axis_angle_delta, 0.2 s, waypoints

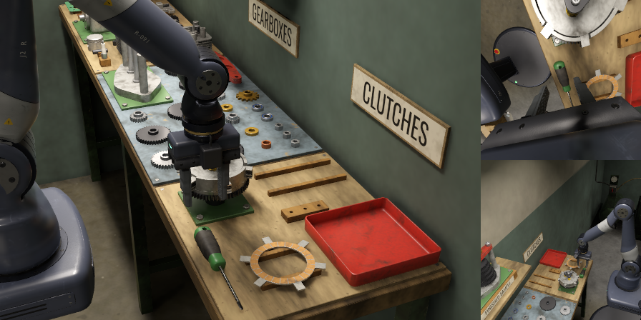R 376 -29 116, -1 0 -100, 100 -3 -1, 52. Base. Camera 83 -880 715, 33 79 -51, 92 -39 0

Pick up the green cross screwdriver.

position: 0.0 0.0 -3.5; rotation: 0.79 -0.44 0.43 0.4
base: 0.0 0.0 0.0
